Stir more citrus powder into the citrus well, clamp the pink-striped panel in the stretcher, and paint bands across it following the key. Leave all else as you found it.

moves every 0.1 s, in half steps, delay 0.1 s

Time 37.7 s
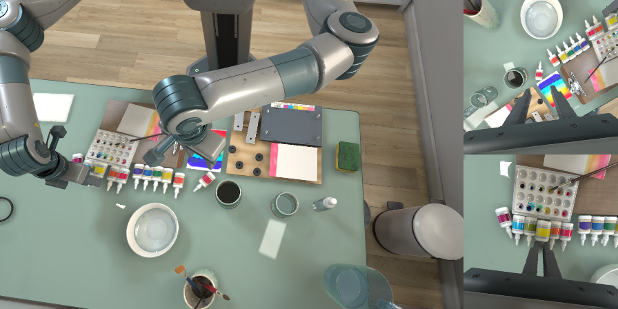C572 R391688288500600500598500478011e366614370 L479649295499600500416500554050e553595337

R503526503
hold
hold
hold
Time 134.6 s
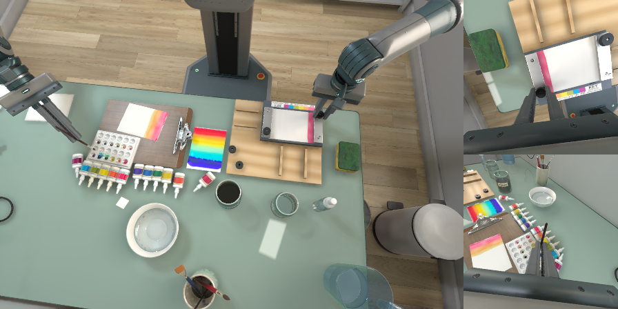C572 R387661314542573447422500438005e325609428 L572683344500600500408500539024e642609392

Re501502498 L500502503500412500508e498496496
L500500500500364500500
L500494503500346500500
R500498503 L502494504500338500500
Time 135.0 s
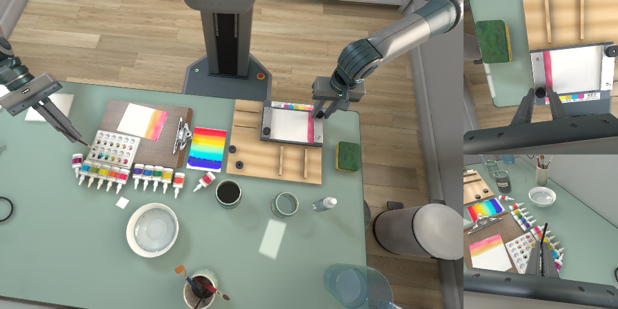C572 R387661314542573447422500438005e325609428 L572684344500600500401500488032e642609392

L502494504500336500500e502496501
L502494504499336502500
L500496503499336502500
L500498503500336500500
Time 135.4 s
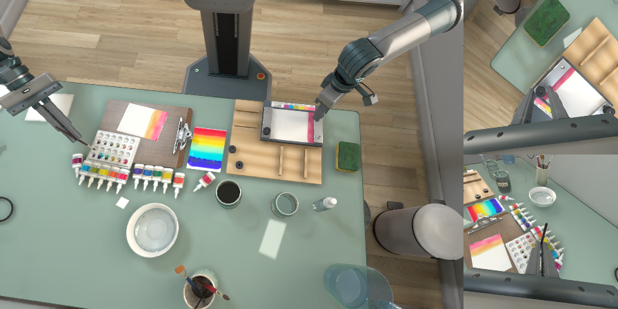C572 R387661314542573447422500438005e325609428 L572683344500600500444500417032e642609393

L502498501500336500500
L502498501500336500500e497500495
L502498501499336502500
L500498503499334502500
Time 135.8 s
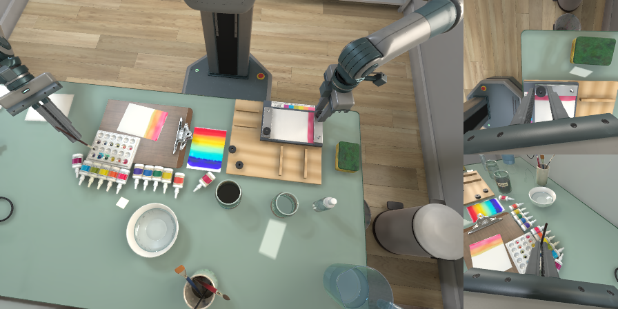C572 R387661314542573447422500438005e325609428 L572683344500600500525500403032e642609393

L500500503499334502500e497498497
L499500502500334500500
L500498500500336500500
L500498500500336500500e498496496
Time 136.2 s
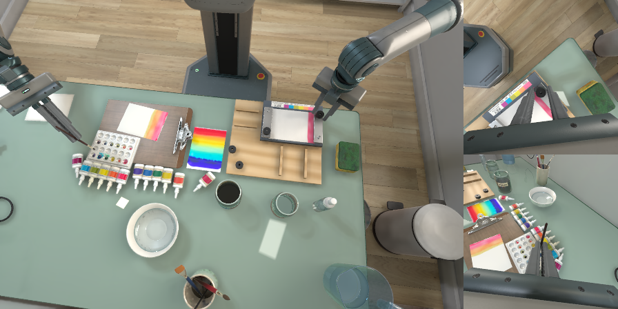C572 R387661314542573447422500438005e325609428 L572683344500600500584500446032e642609393

L502498501500336500500
L500498503499336502500
L500498503499336502500
L500498503500336500500e498498496
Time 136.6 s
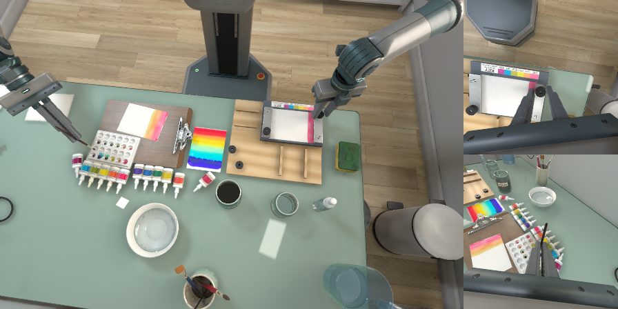C572 R387661314542573447422500438005e325609428 L572683344500600500596500528032e642609393

L500498503500336500500
L500498500500334500500
L499500502500336500500e497498495
L500500500500364500500
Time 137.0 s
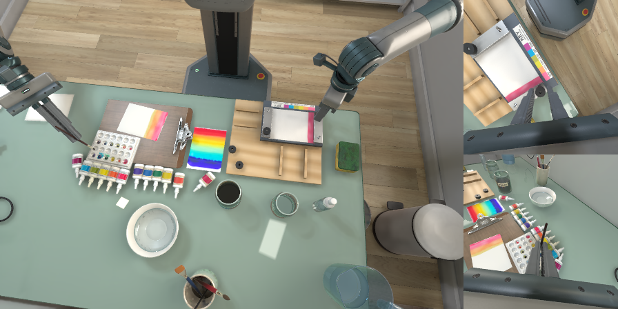C572 R387661314542573447422500438005e325608428 L572683344500600500532500595032e642609393

L502498501500410500500
hold
L500498503
hold
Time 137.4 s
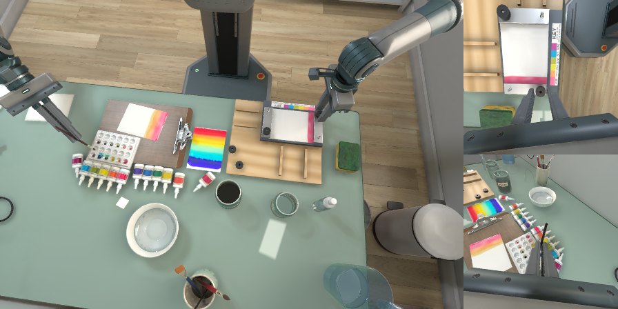C572 R387661314542573447422500438005e325609428 L572683344500600500495500600032e642609393

hold
hold
L502500501500508500488
L502500501500548500500
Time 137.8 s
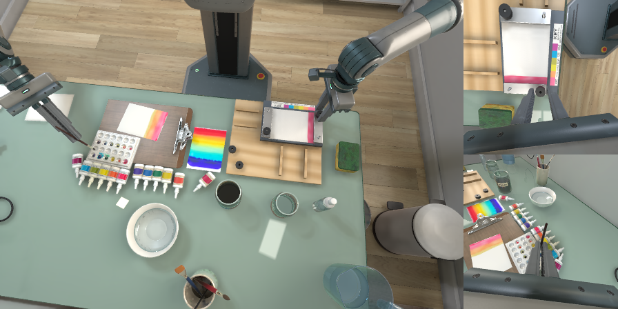C572 R387661314542573447422500438005e325609428 L572683344500600500494500600027e642609393

L502500501500594500500
L502500501500632500500e500496500
L502500501500652500500
L502500501500660500493
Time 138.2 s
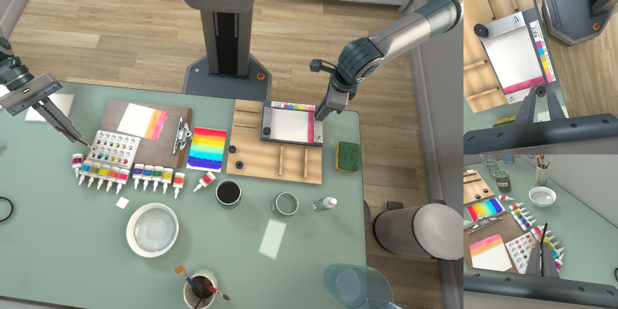C572 R387661314542573446422500438005e325609428 L572683344500600500547500588025e642609393

L500500503500664500504
L500500503500664500500e498500496
L500500503500666500500
L500500503500666500500
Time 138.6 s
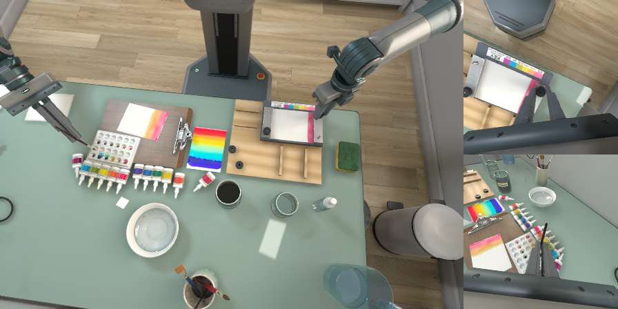C572 R387661314542573447422500438005e325609428 L572683344500600500597500523025e642609393

L502500501500666500500
L502500501500664500500e498496499
L502500501500664500500
L502500501500664500500
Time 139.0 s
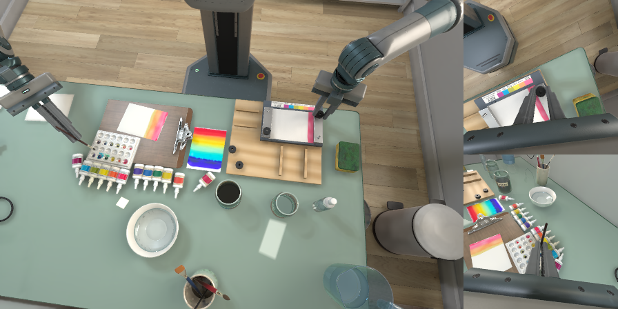C572 R387661314542573447422500438005e325609428 L572683344500600500587500451025e642609393

L502500501498664499500
L502500501498664499500
L502500501498666499500e498498499
Re501502496 L502500501498666499500
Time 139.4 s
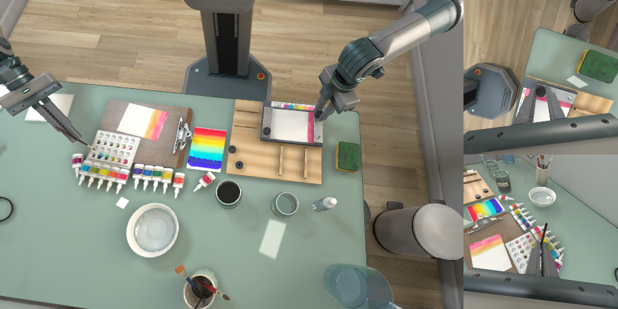C572 R387661314542573446422500438005e325609428 L572683344500600500520500402025e642609393

L502500501498666499500
L502500501498664499500
L502498501498664499500
L502498501498664499500
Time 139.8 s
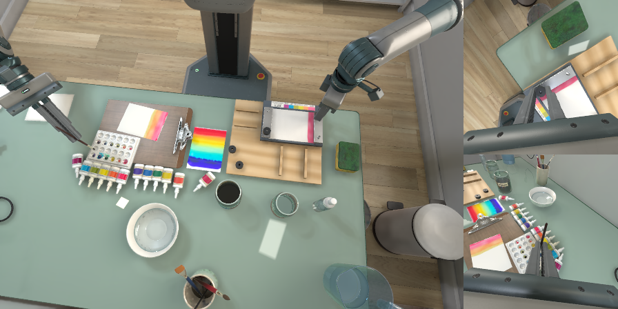C572 R387661314542573447422500438005e325609428 L572683344500600500439500420025e642608393

L502498501500664500500
L502498501500664500500
L502498501500666500500e497502495
L502498501498660499500
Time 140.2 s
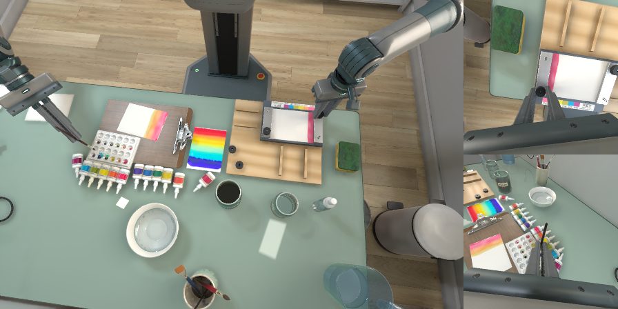C572 R387661314542573447422500438005e325609428 L572683344500600500400500504025e642609393

L502498501498588499500
L502498501500496500510e498496499
Re500506497 L502498501500412500507e498496499
L500498500500364500500
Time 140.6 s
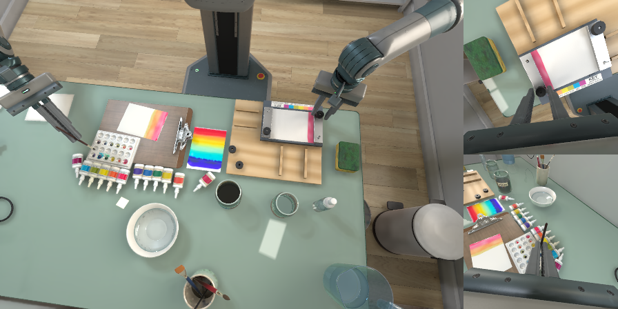C572 R387661314542573447422500438005e325610428 L573683344500600500404500527032e642609393

L499498502500344500500
L499500502500338500500
L500500503500336500500e497500495
L500498503500336500500
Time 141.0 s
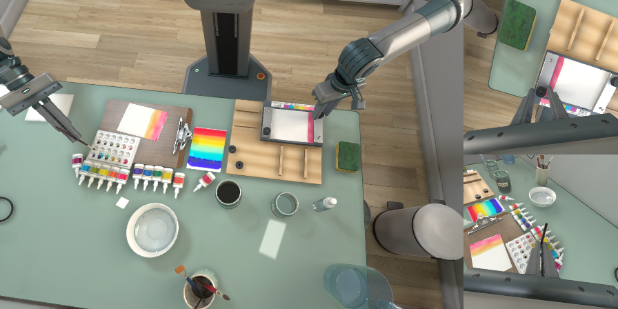C572 R387661314542573447422500438005e325609428 L572683344500600500414500448032e642609393

L500498503500336500500
L500498503499336502500e497498497
L502498501499336502500
L502498501499336502500
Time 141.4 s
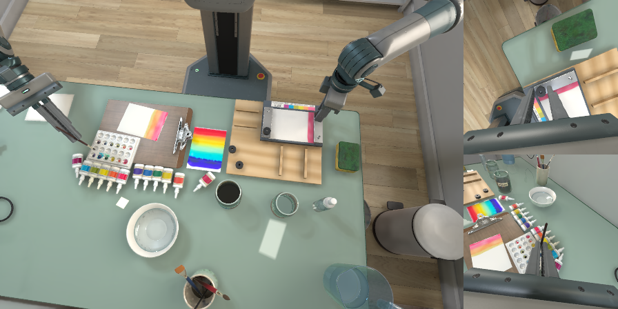C572 R387661314542573447422500438005e325609428 L572683344500600500482500402032e642609393

L502498501499336502500e497498500
Re502502494 L499498502500334500500
L499498502500334500500
L499496502500334500500
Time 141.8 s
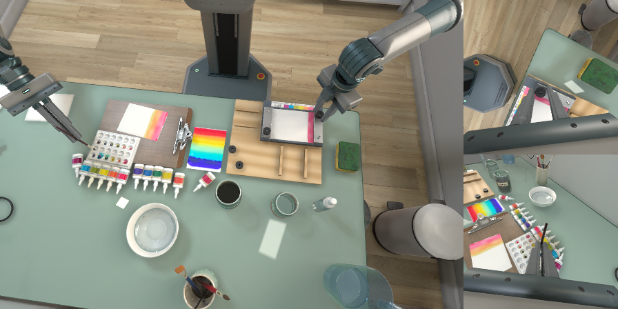C572 R387661314542573447422500438005e325610428 L572683344500600500554500416032e642609393

L502500501500336500500
L502500501500336500500
L502500501500336500500
L500498503500336500500
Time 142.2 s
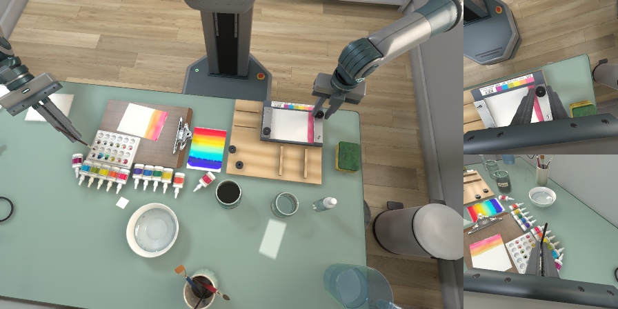C572 R387661314542573447422500438005e325609428 L572683344500600500599500485032e642608393

L500498503500336500500e500498500
L499498502499336502500
L499498502500334500500
L500498500500334500500
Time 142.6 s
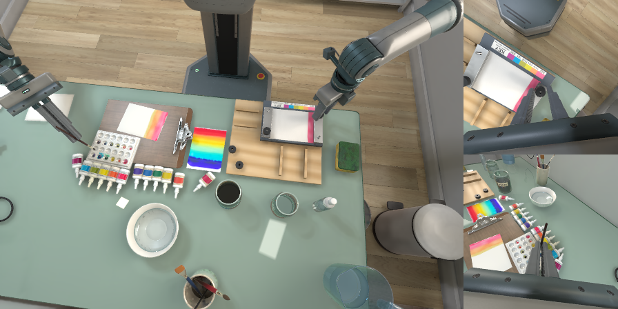C572 R387661314542573447422500438005e325610428 L572683344500600500569500573032e642609393

L502498501500336500500e498498496
L502500501500366500500
L500500503500410500500
L500500503
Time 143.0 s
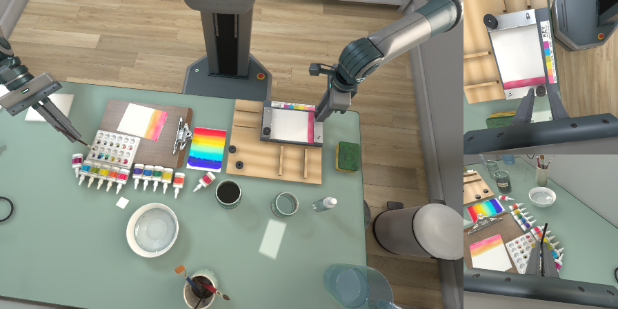C572 R387661314542573447422500438005e325609428 L572683344500600500502500600032e642609393

hold
hold
hold
hold
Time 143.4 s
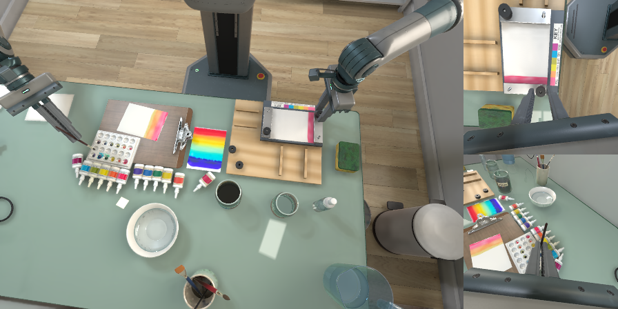C572 R387661314542573447422500438005e325609428 L572683344500600500494500600032e642609393

L502498501500508500488
L500498500500548500500
L500498500498594499500
L499498502498634499500e497500495
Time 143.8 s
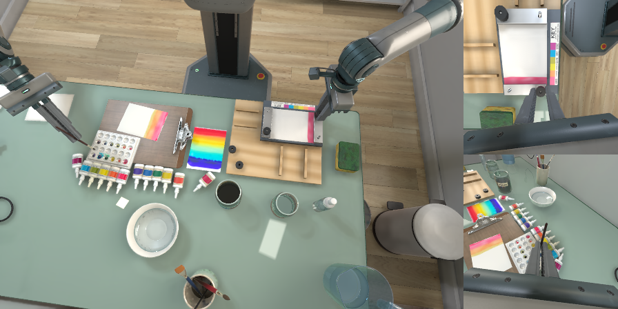C572 R387661314542573447422500438005e325609428 L572683344500600500511500599023e642609393

L499498502498652499500
L500498503500660500495
L500498503500664500500e500494500
L500498503500664500500
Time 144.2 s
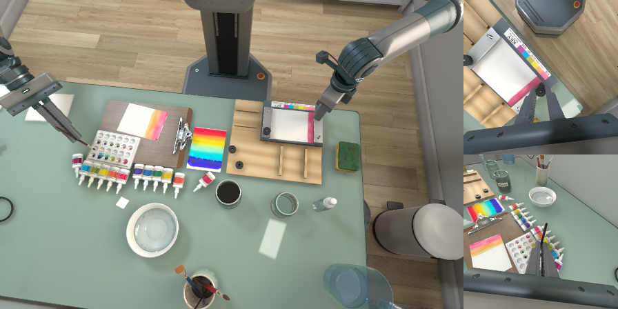C572 R387661314542573447422500438005e325609428 L572683344500600500579500561023e642609393

L500498503500664500500
L500498503500664500500
L500498503500666500500
L500498503500666500500e498498499
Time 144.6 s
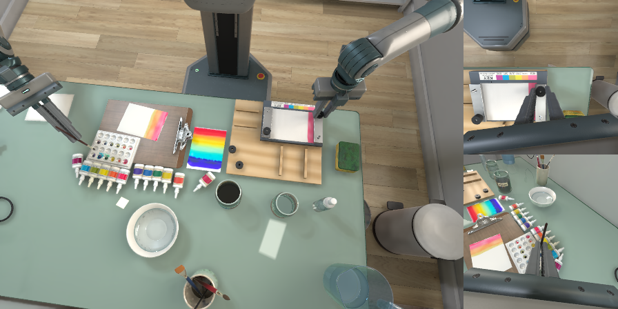C572 R387661314542573447422500438005e325609428 L572683344500600500600500491023e642609393

L500498503500666500500
L502498501500664500500
L502498501500664500500
L502498501500664500500e498498496
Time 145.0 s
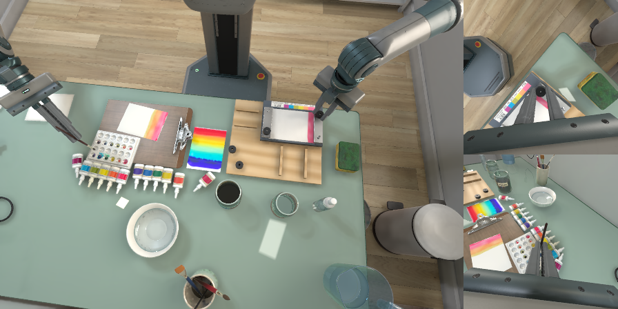C572 R387661314542573447422500438005e325610428 L572683344500600500550500413023e642609393

L502498501500664500500
L502498501500664500500
L502498501500664500500
L502498501500666497500e498494496
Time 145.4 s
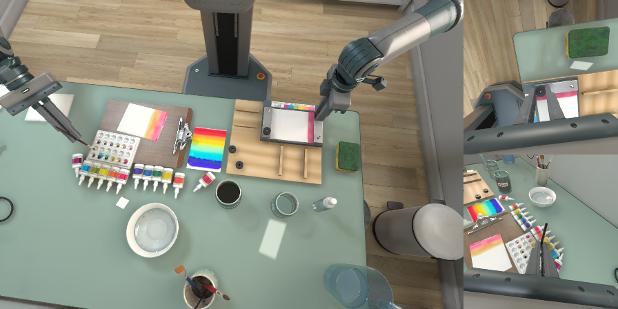C572 R387661314542573447422500438005e325609428 L572683344500600500478499402023e642609393

L502498501500666497500
L502498501500666497500
L502498501500664497500
L502498501500664500500
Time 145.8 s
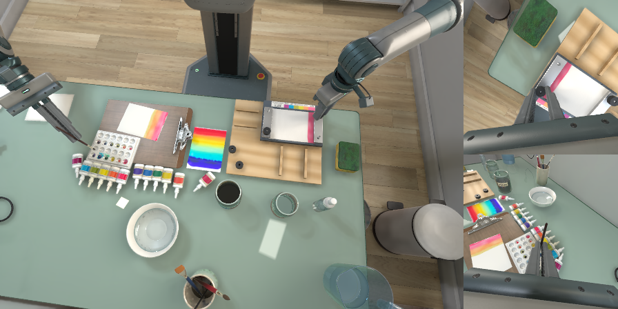C572 R387661314542573447422500438005e325609428 L572683344500600500407500462023e642609393

L502498501500664500500e498498499
L502498501500658500500
L502498501500588500500
L502498501498496499510
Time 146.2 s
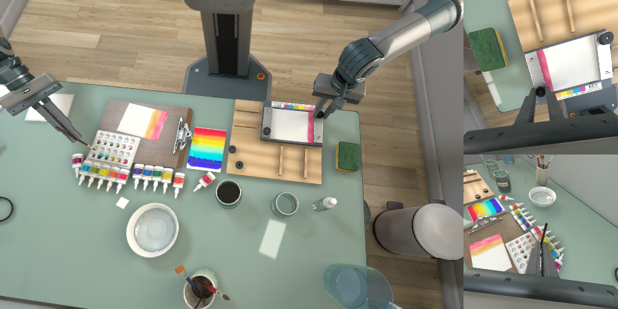C572 R387661314542573447422500438005e325610428 L572683344500600500408500539023e642609393

L499498502500412500509
L499498502500364500500e497494495
L499498502500346500500
L502498501500340500500
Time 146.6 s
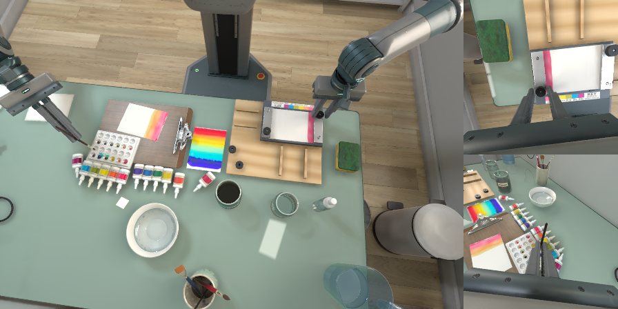C572 R387661314542573446422500438005e325610428 L572683344500600500401500488032e642609393

L500498503500336500500
L500500503500336500500
L500498503499334502500e500498500
L500498503499336502500
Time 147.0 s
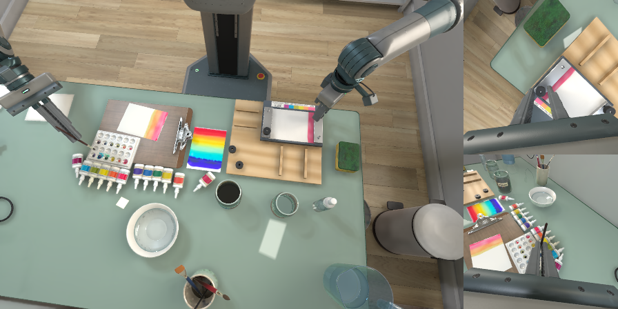C572 R387661314542573447422500438005e325610428 L572683344500600500443500418032e642609393

L502498501499336502500
L502498501500336500500
L500500500500336500500e498498493
Re501498496 L499498502500334500500
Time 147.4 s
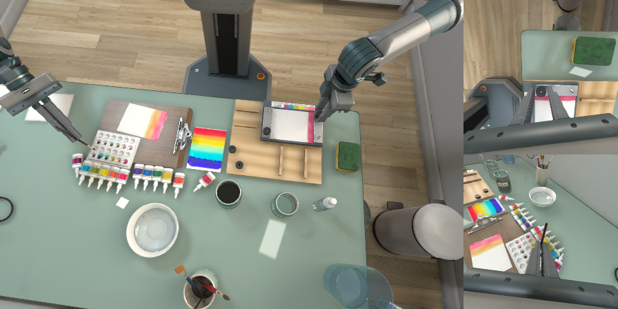C572 R387661314542573447422500438005e325609428 L573683344500600500525500403032e642609393

L499498502499334502500e500496500
L500500503499334502500
L500498503499336502500
L500498503500336500500e497498495
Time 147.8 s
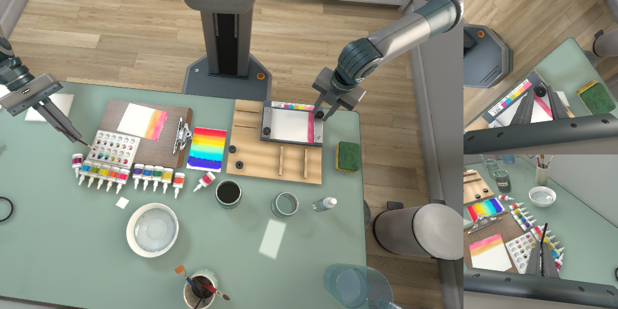C572 R387661314542573447422500438005e325610428 L572683344500600500584500446032e642609393

L502498501500336500500
L500498500500336500500
L500500500500336500500e500496497
L499498502499336502500
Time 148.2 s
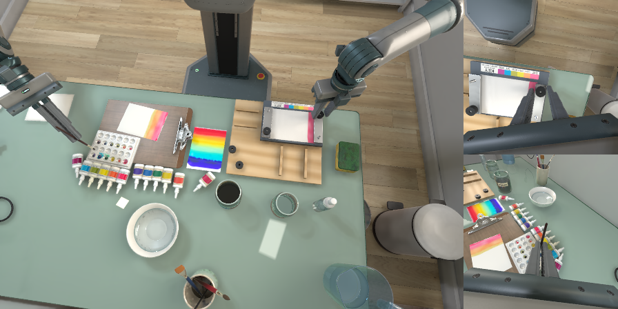C572 R387661314542573447422500438005e325609428 L572683344500600500596500528032e642609393

L500498503500334500500
L500498503500334500500
L500500503500336500500e497500495
L502498501500366500500
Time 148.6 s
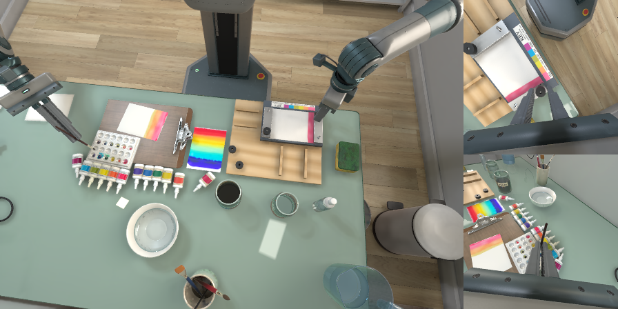C572 R387661314542573447422500438005e325609428 L572683344500600500542500591032e642609393

L502498501500412500500
hold
L499498502500482500500
hold
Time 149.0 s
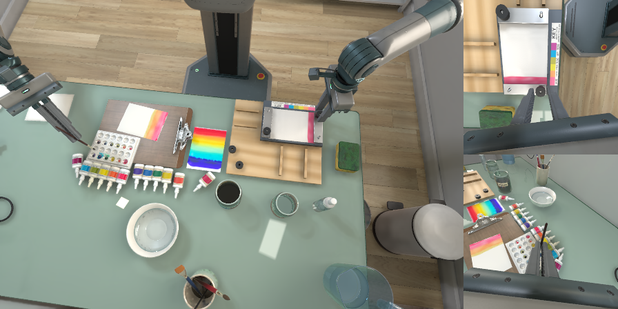C572 R387661314542573447422500438005e325609428 L572683344500600500495500600032e642609393

hold
hold
L502498501500508500488
L502498501500548500500
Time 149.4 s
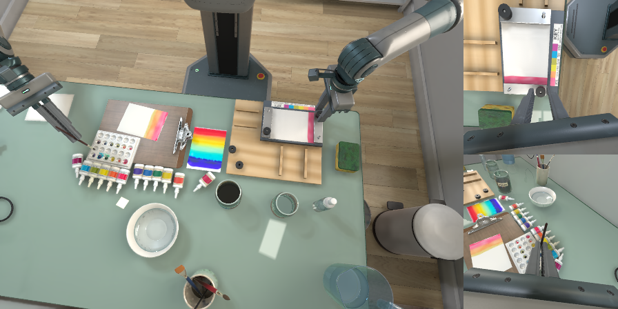C572 R387661314542573447422500438005e325609428 L572683344500600500494500600032e642609392

L502500501500594500500
L502500501500632500500e500496500
L502500501500652500500
L502500501500660500493
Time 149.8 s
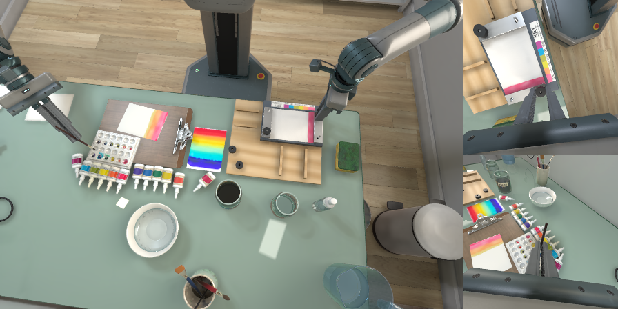C572 R387661314542573446422500438005e325610428 L572683344500600500547500588025e642609393

L502500501500664500504
L502500501500664500500e498500496
L502500501500664500500
L502500501498664499500
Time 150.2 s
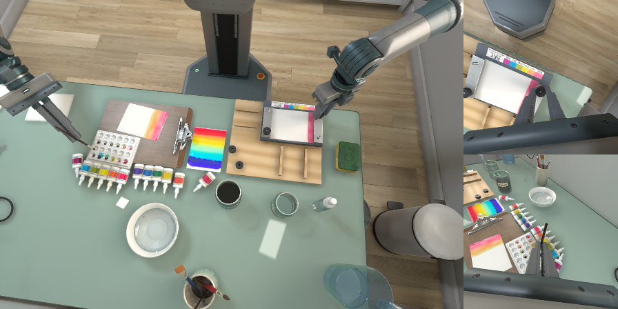C572 R387661314542573446422500438005e325609428 L572683344500600500597500523025e642609393

L500500500498664499500e497500495
L500500500498666499500
L500500500500666500500
L500500500500666500500e497498495
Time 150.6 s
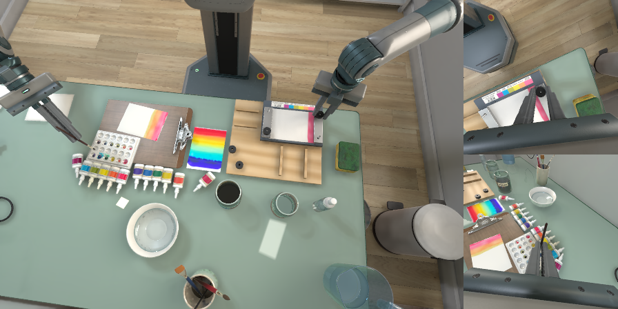C572 R387661314542573447422500438005e325609428 L572683344500600500581500442025e642609393

L500500500498664499500
L500500500498664499500
L499500502498664499500
L499500502500666500500e497496497
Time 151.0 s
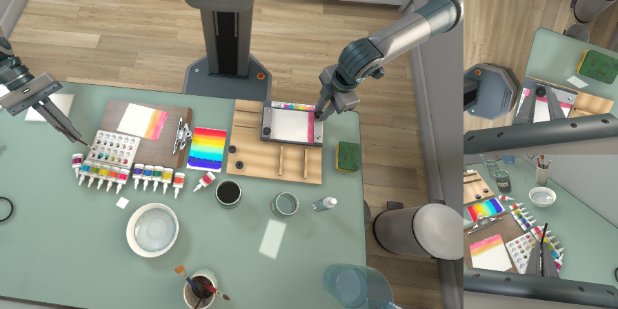C572 R387661314542573447422500438005e325608428 L573683344500600500510500400025e642609393

L499500502500666500500
L499500502500666500500
L499500502500664500500
L500498503500664500500e500498497
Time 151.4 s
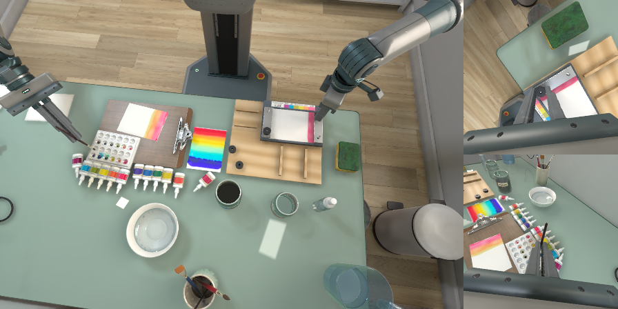C572 R387661314542573446422500438005e325610428 L572683344500600500431500427025e642609393

L500498503500664500500
L500498503500664500500
L500498503500664500500
L500498503500658500500e497498497
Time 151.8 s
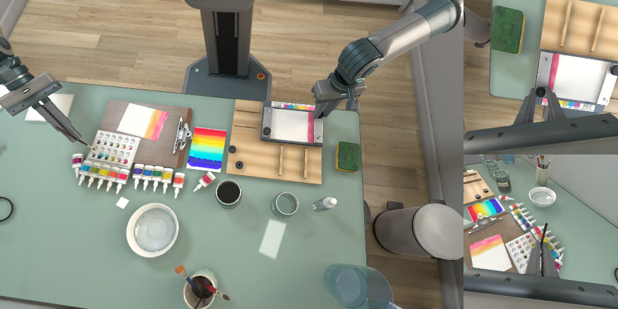C572 R387661314542573447422500438005e325608428 L572683344500600500400500493025e642609393

L500498503500588500500
L500498503500496500510
L500498503500412500507
L502498501500366500500e497500495
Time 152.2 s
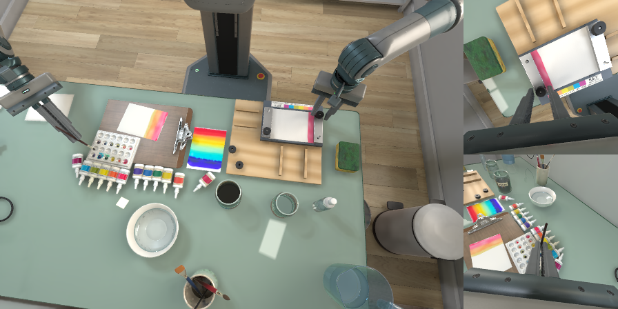C572 R387661314542573446422500438005e325609428 L572683344500600500404500526032e642609393

L500500500500346500500
L500500500500338500500
L499500502500336500500e497496495
L500498503499336502500
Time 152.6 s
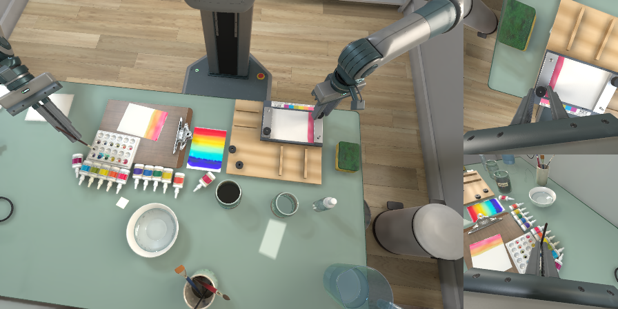C572 R387661314542573447422500438005e325609428 L572684344500600500414500448032e642609392

L500498503499336502500
L500498503499336502500
L502498501500336500500e497500495
L502498501500334500500
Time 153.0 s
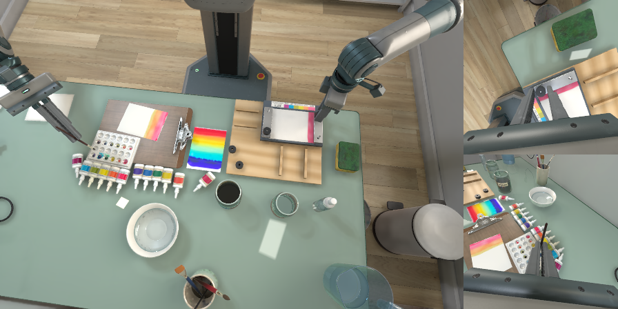C572 R387661314542573447422500438005e325609428 L572683344500600500482500402032e642609393

L500498500500334500500
L499498502499334502500e498496499
L500498503499336502500
L500498503499336502500
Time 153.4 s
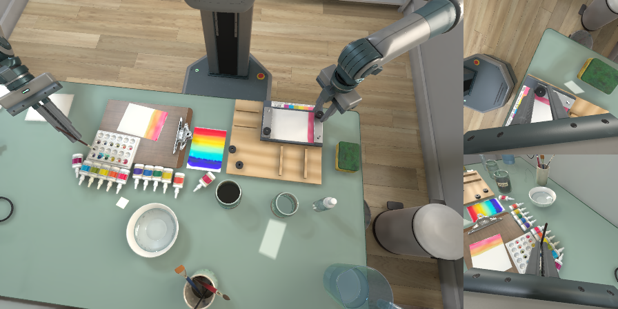C572 R387661314542573447422500438005e325609428 L572683344500600500554500416032e642609393

L500498503500336500500
L502498501500336500500e497500495
L500500500500336500500
L502500501500336500500e497496495
